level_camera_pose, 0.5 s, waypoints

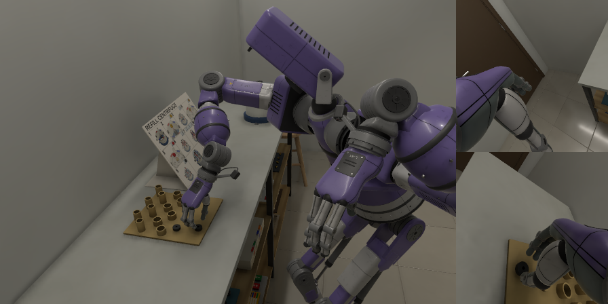R -148 683 880, -9 99 8, -68 0 -73, 30, tips 15 24 124, 23 70 125, 7 69 126, -10 40 66. L 151 391 468, 0 100 0, 76 0 65, 96, tips 15 12 123, 21 -106 124, 4 -106 125, -13 -107 122. Base. Camera 731, -3 45 89, 100 7 0
R463671470491599508432500427030t500500500i500500500m500500500r500500500 L538598367500600500576500565096t500500500i500500500m500500500r500500500 B500500500

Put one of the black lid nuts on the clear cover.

R463677470491599508432500427031r499500500
